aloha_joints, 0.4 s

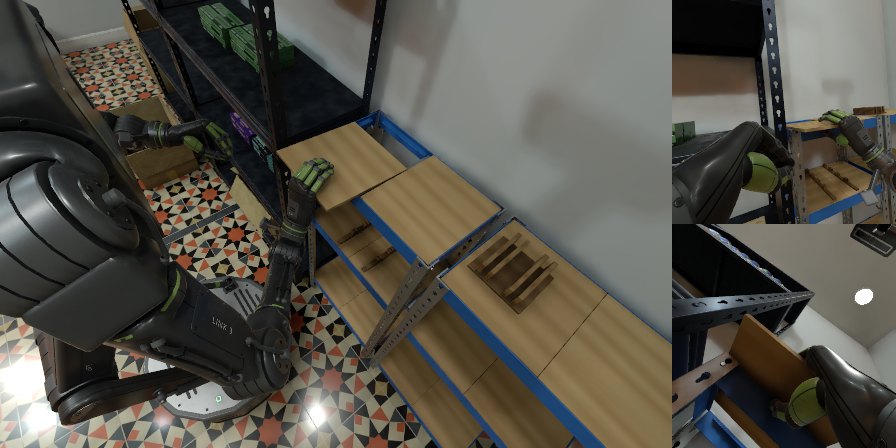R joints 12 23 -63 80 46 72 -50, 443 -44 306, 97 19 13, -17 23 96, 27, tips 15 26 124, 21 69 125, 4 67 125, -12 68 122, -28 70 109. L joints -47 43 -8 129 18 12 37, 282 153 286, 45 -67 -59, -79 1 -61, 0, tips 15 -42 123, 22 -51 125, 4 -49 125, -12 -51 122, -28 -53 110. Torso joints 466. Base. Camera 140 -452 828, 37 42 -83, 80 -60 5
[-0.821, 0.756, -0.135, 2.252, 0.311, 0.202, 0.641, 0.00, 0.015, -0.042, 0.123, 0.022, -0.051, 0.125, 0.004, -0.049, 0.125, -0.012, -0.051, 0.122, -0.028, -0.053, 0.110, 0.218, 0.402, -1.104, 1.395, 0.811, 1.256, -0.873, 0.29, 0.015, 0.026, 0.124, 0.021, 0.069, 0.125, 0.004, 0.067, 0.125, -0.012, 0.068, 0.122, -0.028, 0.070, 0.109, 0.466, 0.000, 0.000, 0.000]

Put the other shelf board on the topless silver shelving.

[-0.821, 0.756, -0.135, 2.252, 0.311, 0.202, 0.641, 0.00, 0.015, -0.044, 0.122, 0.021, -0.048, 0.125, 0.004, -0.049, 0.125, -0.012, -0.051, 0.122, -0.028, -0.053, 0.110, 0.171, 0.423, -1.107, 1.452, 0.795, 1.262, -0.906, 0.28, 0.015, 0.025, 0.124, 0.021, 0.068, 0.125, 0.004, 0.067, 0.125, -0.012, 0.067, 0.121, -0.027, 0.069, 0.109, 0.466, 0.000, 0.000, 0.000]
